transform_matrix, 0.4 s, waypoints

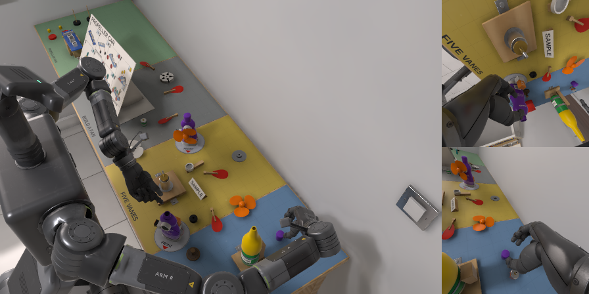R 564 -318 102, -23 27 -94, 70 72 3, 36, tips 15 21 125, 24 73 125, 6 72 125, -10 41 66, -21 39 60. L 268 -28 125, 27 -96 -6, 7 -5 100, 17, tips 15 -24 125, 15 -70 126, 6 -43 74, -10 -40 66, -21 -39 59. Base. Camera 97 -693 1168, 33 55 -77, 86 -51 0
right matrix: -0.677 0.698 -0.234 0.564 0.646 0.716 0.266 -0.318 0.353 0.029 -0.935 0.102; gripper: 0.036; thumb: 0.015 0.021 0.125; index: 0.024 0.073 0.125; middle: 0.006 0.072 0.125; ring: -0.010 0.041 0.066; little: -0.021 0.039 0.060
left matrix: 0.959 0.071 0.274 0.268 0.278 -0.046 -0.960 -0.028 -0.056 0.996 -0.064 0.125; gripper: 0.017; thumb: 0.015 -0.024 0.125; index: 0.015 -0.070 0.126; middle: 0.006 -0.043 0.074; ring: -0.010 -0.040 0.066; little: -0.021 -0.039 0.059
base: 0.000 0.000 0.000

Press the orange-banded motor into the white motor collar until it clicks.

right matrix: -0.576 0.796 -0.187 0.575 0.756 0.606 0.248 -0.369 0.310 0.001 -0.951 0.082; thumb: 0.015 0.022 0.125; index: 0.024 0.072 0.125; middle: 0.006 0.073 0.125
left matrix: 0.959 0.072 0.273 0.268 0.277 -0.043 -0.960 -0.028 -0.058 0.996 -0.061 0.125; index: 0.015 -0.070 0.125; ring: -0.010 -0.040 0.065
